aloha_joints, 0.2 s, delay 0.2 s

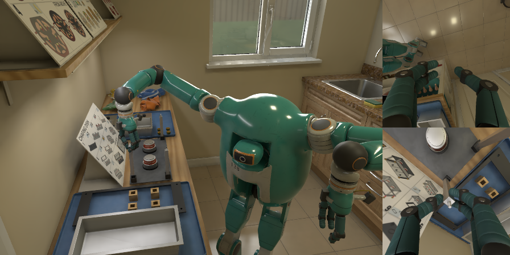R joints 64 113 -49 113 -69 86 111, 346 -458 187, 1 0 -100, -1 100 0, 9, tips 0 -14 144, 12 13 146, -12 12 146. L joints 82 99 -54 122 -71 94 73, 357 347 199, 0 1 -100, 89 47 0, 31, tips 0 25 145, 12 -24 147, -12 -24 147. Torso joints 471. Base. Camera 1014 376 775, -72 -54 -43, -59 80 -1
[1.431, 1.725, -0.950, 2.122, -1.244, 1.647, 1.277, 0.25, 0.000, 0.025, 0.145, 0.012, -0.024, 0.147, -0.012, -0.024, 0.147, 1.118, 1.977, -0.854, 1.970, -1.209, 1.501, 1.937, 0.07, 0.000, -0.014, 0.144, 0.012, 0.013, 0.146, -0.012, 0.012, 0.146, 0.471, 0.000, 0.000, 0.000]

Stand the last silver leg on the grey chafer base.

[1.430, 1.725, -0.951, 2.122, -1.244, 1.646, 1.276, 0.25, 0.000, 0.024, 0.145, 0.012, -0.024, 0.147, -0.012, -0.023, 0.147, 1.106, 1.971, -0.866, 1.970, -1.202, 1.472, 1.933, 0.00, 0.000, -0.006, 0.141, 0.012, 0.006, 0.143, -0.012, 0.007, 0.144, 0.471, 0.000, 0.000, 0.000]
